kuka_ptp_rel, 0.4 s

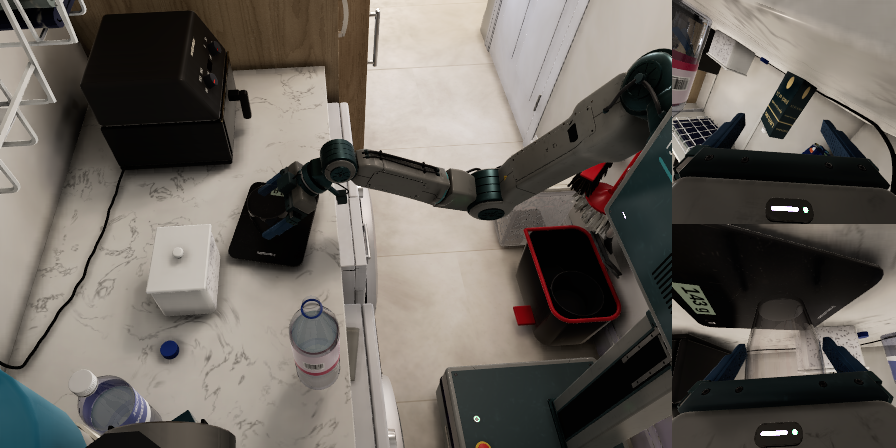R joints 25 12 90 17 -65 -5, 753 -316 77, 77 7 -64, -10 100 0, 110. L joints 11 17 89 86 -35 -42, 699 256 73, 84 -53 -7, 45 78 -43, 110. Torso joints 892. Camera 634 380 987, -3 -58 -81, -100 7 -1

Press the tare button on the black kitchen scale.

R: PTP_REL {A1 -3.01, A2 2.84, A3 9.88, A4 1.51, A5 -6.35, A6 3.31}
R: GRIP(69.9)
L: PTP_REL {A1 -0.05, A2 0.01, A3 0.08, A4 -0.03, A5 0.02, A6 0.04}
